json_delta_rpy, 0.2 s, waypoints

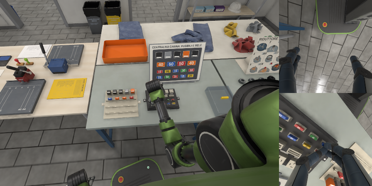R 486 -273 859, -4 16 -99, -48 87 16, 0, tips 0 -3 144, 12 5 146, -12 4 145. L 129 254 720, 4 2 -100, -99 11 -4, 126, tips 0 75 145, 12 -74 147, -12 -74 147. Base. Head -21 56. Camera 97 -25 1656, 52 -20 -83, -35 -94 0

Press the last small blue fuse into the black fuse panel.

{"right": {"position": {"x": -0.8, "y": 0.5, "z": -9.2}, "rotation": {"roll": 0.1, "pitch": 0.1, "yaw": 0.0}, "thumb": {"thumb_x": 0.0, "thumb_y": 3.2, "thumb_z": -1.4}, "index": {"index_x": 0.0, "index_y": -4.5, "index_z": -1.8}, "middle": {"middle_x": 0.0, "middle_y": -1.9, "middle_z": -0.9}}, "left": {"position": {"x": 0.2, "y": 0.0, "z": 0.0}}, "head": {"pan": -0.1, "tilt": 0.0}}
